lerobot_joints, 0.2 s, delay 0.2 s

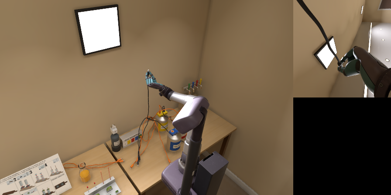R joints 51 21 36 98 125 81 104, 609 -65 1556, 65 -6 76, 10 99 -1, 2, tips 14 35 125, 16 59 126, 7 45 63, -10 44 55, -22 42 50. Torso joints 814. Base. Camera -434 683 2266, 67 -47 -58, -57 -82 0
{"j1.pos": 51.3, "j2.pos": 21.1, "j3.pos": 35.6, "j4.pos": 97.7, "j5.pos": 124.9, "j6.pos": 80.6, "j7.pos": 104.3, "grip.pos": 2, "thumb_x.pos": 14.3, "thumb_y.pos": 35.3, "thumb_z.pos": 124.7, "index_x.pos": 15.6, "index_y.pos": 59.2, "index_z.pos": 126.3, "middle_x.pos": 6.6, "middle_y.pos": 45.0, "middle_z.pos": 62.9, "ring_x.pos": -10.1, "ring_y.pos": 43.6, "ring_z.pos": 55.4, "little_x.pos": -21.9, "little_y.pos": 41.8, "little_z.pos": 50.5, "t1.pos": 814.2, "forward.pos": 0.0, "left.pos": 0.0, "turn_left.pos": 0.0}

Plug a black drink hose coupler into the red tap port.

{"j1.pos": 54.0, "j2.pos": 14.3, "j3.pos": 35.7, "j4.pos": 87.5, "j5.pos": 124.7, "j6.pos": 74.4, "j7.pos": 118.9, "grip.pos": 0, "thumb_x.pos": 18.7, "thumb_y.pos": 66.3, "thumb_z.pos": 110.7, "index_x.pos": 22.0, "index_y.pos": 27.5, "index_z.pos": 110.5, "middle_x.pos": 6.5, "middle_y.pos": 45.1, "middle_z.pos": 63.0, "ring_x.pos": -10.2, "ring_y.pos": 43.9, "ring_z.pos": 55.0, "little_x.pos": -21.3, "little_y.pos": 41.1, "little_z.pos": 51.2, "t1.pos": 814.3, "forward.pos": 0.2, "left.pos": 0.0, "turn_left.pos": 0.0}
